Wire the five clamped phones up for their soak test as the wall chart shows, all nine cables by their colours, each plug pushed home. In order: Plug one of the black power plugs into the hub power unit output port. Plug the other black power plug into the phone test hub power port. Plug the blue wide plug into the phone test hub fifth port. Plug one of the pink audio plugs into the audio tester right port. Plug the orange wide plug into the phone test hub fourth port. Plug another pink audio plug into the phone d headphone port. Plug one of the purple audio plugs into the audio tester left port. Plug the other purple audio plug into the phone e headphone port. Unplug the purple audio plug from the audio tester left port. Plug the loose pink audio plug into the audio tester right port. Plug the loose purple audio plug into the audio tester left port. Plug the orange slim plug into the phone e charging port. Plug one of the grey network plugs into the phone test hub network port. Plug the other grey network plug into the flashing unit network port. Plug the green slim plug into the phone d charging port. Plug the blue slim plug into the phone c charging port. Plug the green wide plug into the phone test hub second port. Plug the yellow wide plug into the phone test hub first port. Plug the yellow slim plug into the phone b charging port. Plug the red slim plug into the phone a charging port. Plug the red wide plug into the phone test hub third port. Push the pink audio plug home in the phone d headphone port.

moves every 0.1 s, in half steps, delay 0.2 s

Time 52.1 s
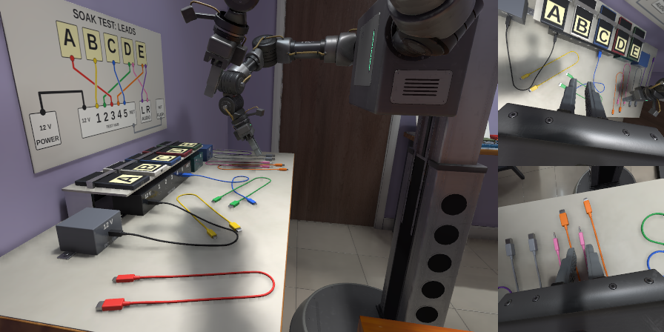C516 R509568516549587496492500400018e513471552 L474506418466588534515469594016e513440336

R523538497
R518530499
R513520499
R511516500
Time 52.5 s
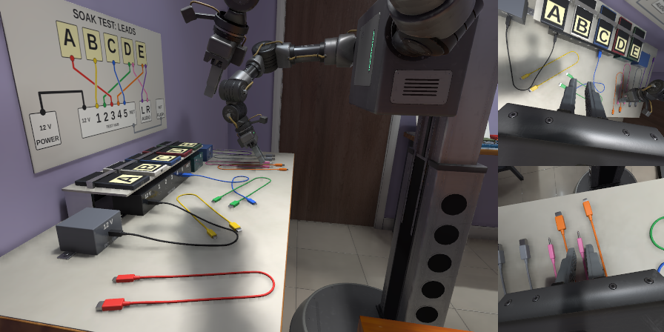C516 R513575515551586496492500400018e513477553 L474506418466588534515469594016e513440336

R507510499
R503506499
R500502500
hold
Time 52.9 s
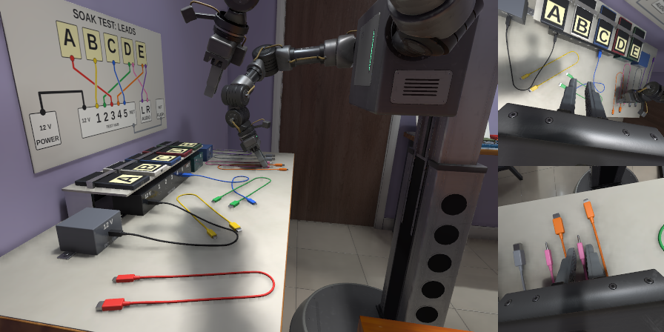C516 R515578515551586496492500400018e514479553 L474506418466588534515469594016e513440336

hold
R500498500500500500482
hold
hold
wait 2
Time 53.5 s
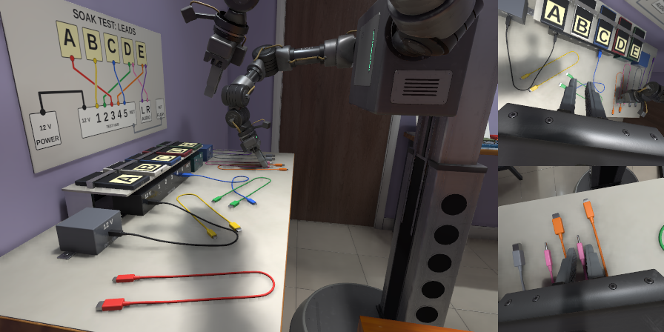C516 R515577515551586496492500400008e514478553 L474506418466588534515469594016e513440336

hold
R500494500
R500484500
R499470502500494500500
R499458502500486500500e493460490
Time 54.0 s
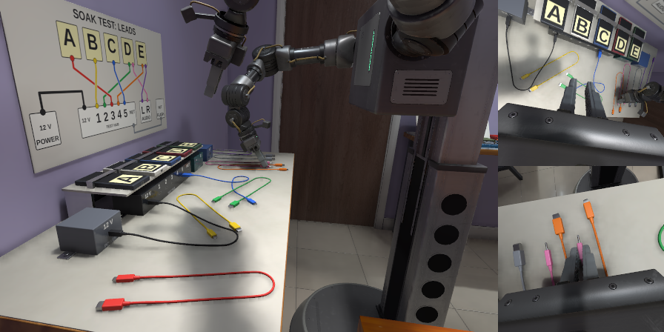C516 R515576515550586496492500400008e514478553 L474506418466588534515469594016e513440336

R497452503500470500500
R493452506500454500500
R487460505502442501500
R478468506502438501500
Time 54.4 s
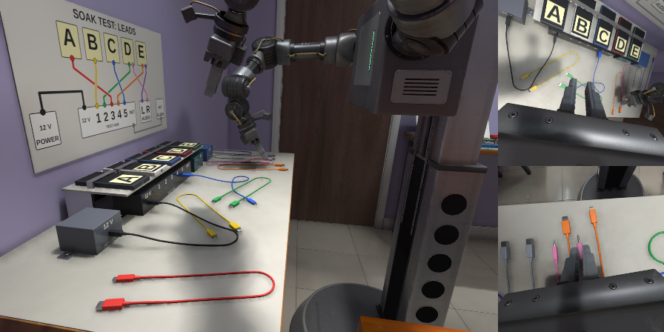C516 R514567516550586505511499401008e512469549 L474506418466588534515469594016e513440336

R472474505500438500500
R465480504500438500500
R461488505500438500500e493472422
R459494504502438501500e496474426
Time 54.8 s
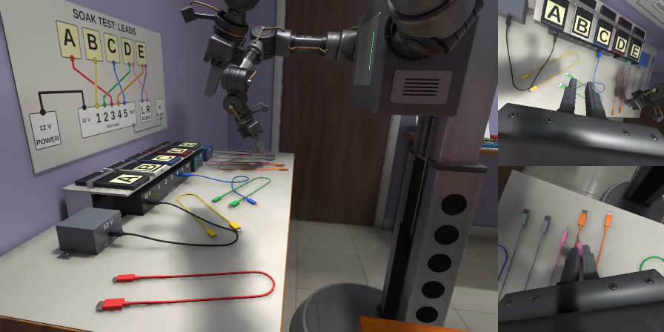C516 R508562517543587526552499414008e509462535 L474506418466588534515469594016e513440336

R458494501502438501500
R460496502500438500500
R458496501500438500500
R459500499500438500500
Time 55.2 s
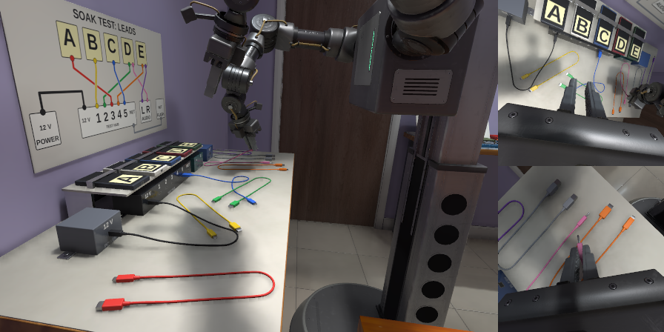C516 R500561517529586542583500444008e509457522 L474506418466588534515469594016e513440336

R459500499499438502500e502494477
R459500499499438502500e501494492
R459500499500438500500e502492496
R458500497500438500500e500498504
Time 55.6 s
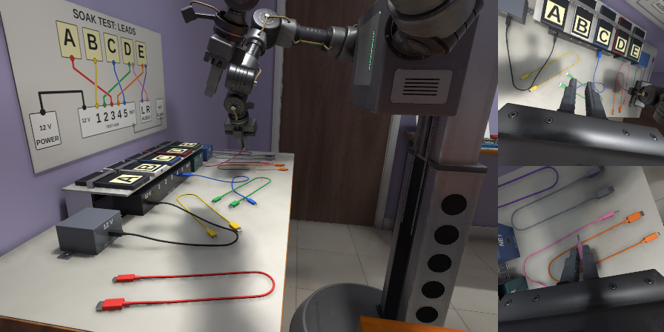C516 R492561517508586550599500484008e509455517 L474506418466588534515469594016e513440336

R459500495500440500500
R459500495499440502500e500496520
R457500494499438502500e499502528
R457502494500438500500e498512545
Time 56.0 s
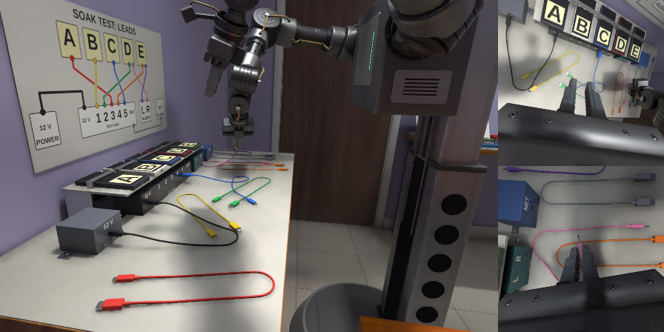C516 R483561516487586549597500526008e509455518 L474506418466588534515469594016e513440336

R459504495500438500500e499510548
R459506493500438500500e500518559
R458508490499438502500e503526573
R458514490498438499500e505536579
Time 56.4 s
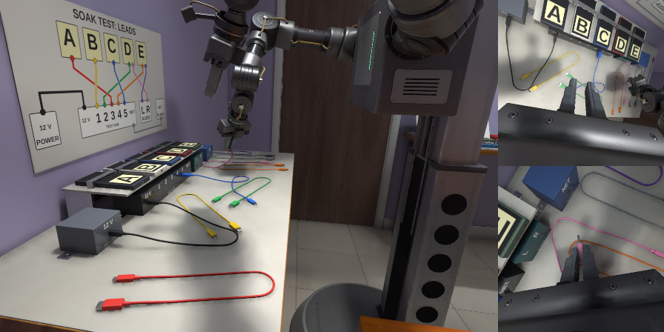C516 R475561515468586539577499564008e509457527 L474506418466588534515469594016e513440336

R459516493500436500500e509544587
R463522495500438500500e514540583
R468528494499440502500e517534575
R474532495497448501500e517534566
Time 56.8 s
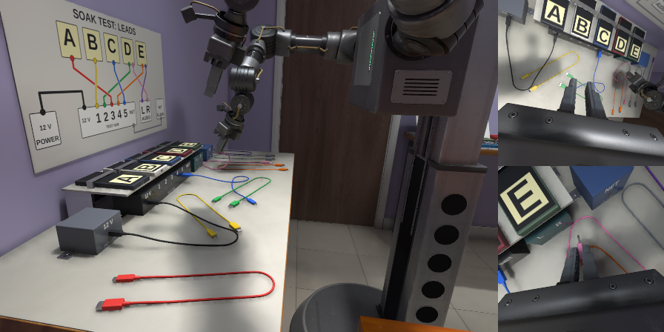C516 R466565513454587520538499592008e510465543 L474506418466588534515469594016e513440336

R480534496499462502500e514542552
R486530498500480500500
R493522501500494500500
R498510499
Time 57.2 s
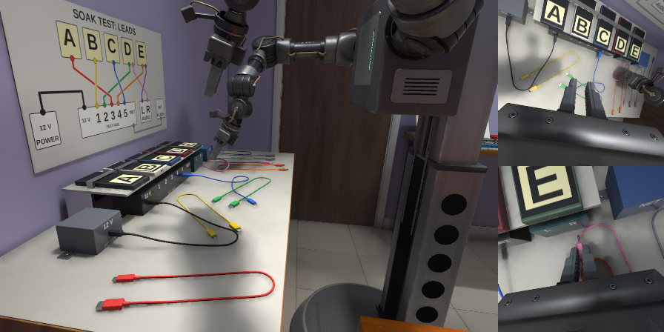C516 R462571513451586509517500599008e513472552 L474506418466587534515469594016e513439336

hold
hold
hold
R496500500
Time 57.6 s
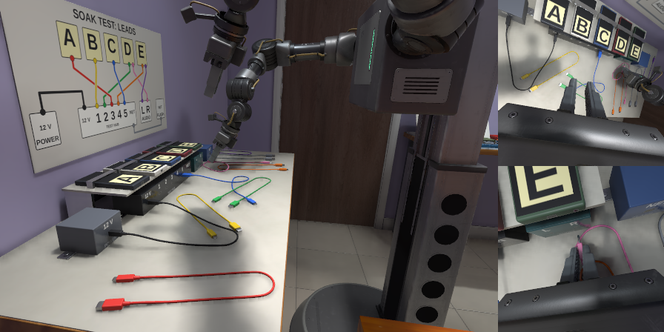C516 R462572512451587509517500599008e513473552 L474506418466588534515469594016e513439336

R490500502498500499500
R488500501
R488500503
R486500502
R486500502
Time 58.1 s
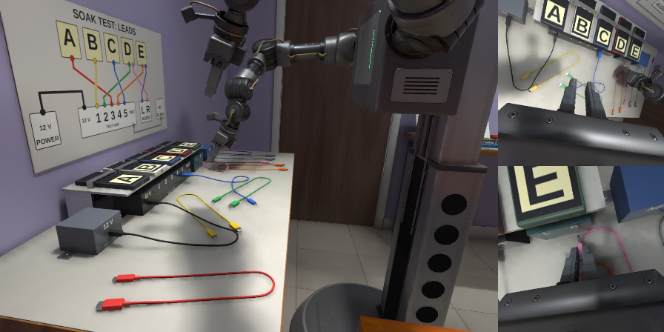C516 R460572513451587508517500599008e513473552 L474506418466588534515469594016e513439336

R484500502
R483498503
R478500506
R478502506
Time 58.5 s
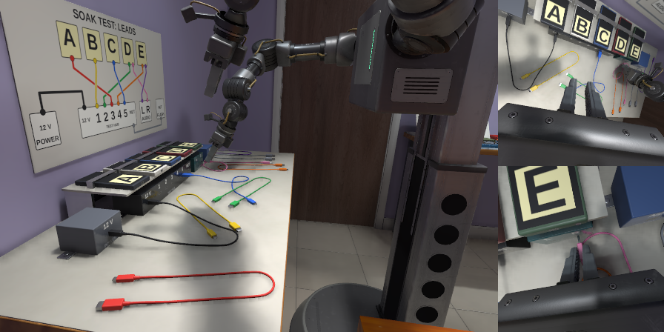C516 R458572513451587508517500599008e513473552 L475506418466587534515469594016e513439336

R481502504
R476502505
hold
hold
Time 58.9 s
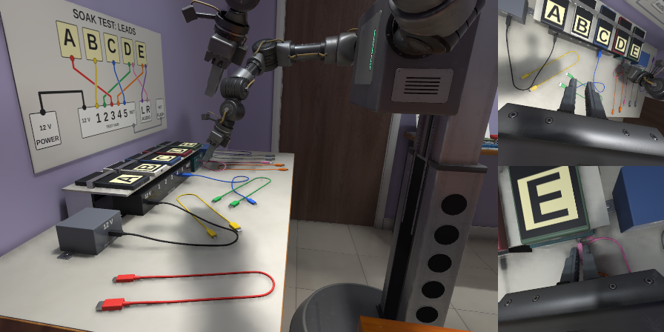C516 R455572513452587508517500599008e513474551 L475505418466587534515469594016e513439336

hold
R492502503
R499502502501500503510
R499502502501500503506
hold
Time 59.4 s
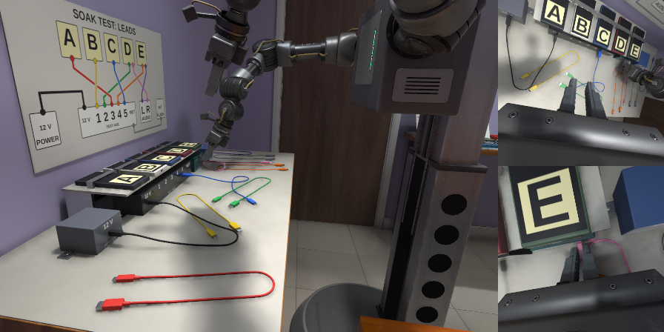C516 R455572513452587508517500599008e513474551 L475506418466587534515469594016e513439336

R500502500
R503496499
R510486498
R518472499500502500511
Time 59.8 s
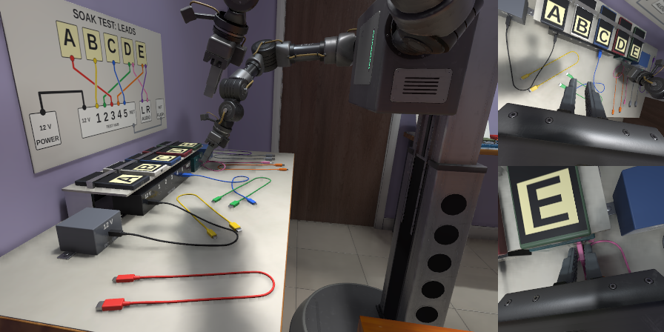C516 R455572513451587508517500599014e513474551 L474506418466588534515469594016e513439336

R530462500500510500500
R542458503500522500500
R547464508500540500500e493474475
R545476511500554500500
